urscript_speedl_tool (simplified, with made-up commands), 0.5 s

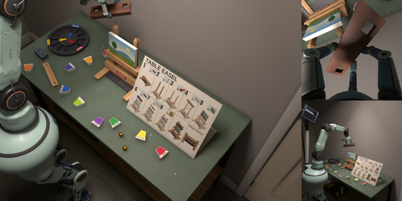R -188 912 1175, 22 93 29, 1 -29 96, 57, tips 0 -46 146, 24 21 144, -24 21 145. Base. Camera 1304, 0 81 58, 100 0 0

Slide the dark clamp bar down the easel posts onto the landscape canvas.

speedl(in_tool([-0.059, -0.091, -0.001, 0.11, 0.01, 0.73]), a=5)
rq_move(179)
set_thumb([0.000, 0.000, 0.000])
set_index([0.003, 0.000, 0.000])
set_middle([-0.003, 0.001, 0.001])
set_base([0.000, 0.000, 0.000])
